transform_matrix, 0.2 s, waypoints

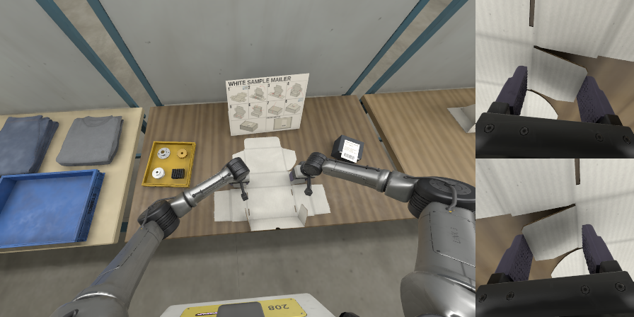R 439 -331 42, 0 4 -100, 0 100 4, 66. L 439 -28 42, 0 -4 -100, 0 100 -4, 66. Base. Head -4 66. Camera 219 -4 815, 41 -3 -91, -7 -100 0
right matrix: -1.000 -0.001 -0.002 0.439 -0.001 0.999 0.041 -0.331 0.002 0.041 -0.999 0.042; gripper: 0.066
left matrix: -1.000 -0.001 -0.001 0.439 -0.001 0.999 -0.037 -0.028 0.001 -0.037 -0.999 0.042; gripper: 0.066
base: 0.000 0.000 0.000
head: -0.071 1.152

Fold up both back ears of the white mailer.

right matrix: -1.000 -0.006 0.001 0.439 -0.006 0.997 0.077 -0.333 -0.001 0.077 -0.997 0.042; gripper: 0.064
left matrix: -1.000 -0.001 -0.003 0.438 -0.001 0.998 -0.067 -0.024 0.003 -0.067 -0.998 0.042; gripper: 0.064
